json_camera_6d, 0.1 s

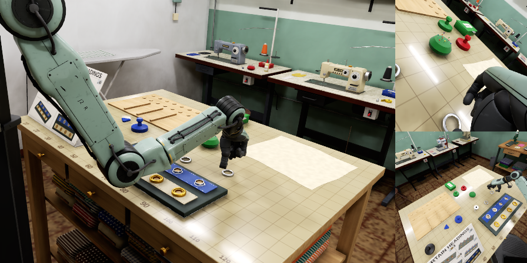R 104 110 1226, -7 92 38, 38 -32 87, 29, tips 22 23 129, 22 90 131, 8 53 90, -13 48 80. Base. Camera 595, 7 -92 -37
{"arm": {"position": [0.104, 0.110, 1.226], "rotation": [-0.921, -0.209, 0.330, 0.383, -0.322, 0.866], "gripper": 0.029, "thumb": [0.022, 0.023, 0.129], "index": [0.022, 0.090, 0.131], "middle": [0.008, 0.053, 0.090], "ring": [-0.013, 0.048, 0.080]}, "base": [0.000, 0.000, 0.000]}

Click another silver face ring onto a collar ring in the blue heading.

{"arm": {"position": [0.105, 0.117, 1.230], "rotation": [-0.921, -0.209, 0.330, 0.383, -0.322, 0.866], "gripper": 0.030, "thumb": [0.022, 0.023, 0.129], "index": [0.022, 0.090, 0.131], "middle": [0.007, 0.052, 0.090], "ring": [-0.013, 0.048, 0.080]}, "base": [0.000, 0.000, 0.000]}
